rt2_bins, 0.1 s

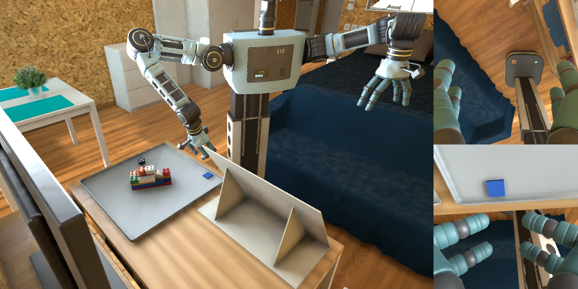R 228 -313 104, -13 24 -96, -89 -46 1, 30, tips 19 -23 109, 19 23 109, -19 23 109, -19 -23 109. L 508 215 393, 0 0 -100, 0 -100 0, 112, tips 19 66 131, 19 -66 131, -19 -66 131, -19 66 131. Base. Camera 1164 -471 733, -83 19 -52, 23 97 -2

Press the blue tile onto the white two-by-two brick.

0 128 131 117 128 128 128 187 128 128 128 128 128 128 128 128 128 128 128 128 128 128 128 128 128 128 0 128 128 128 128 128 128 128 128 128 128 128 128 128 128 128
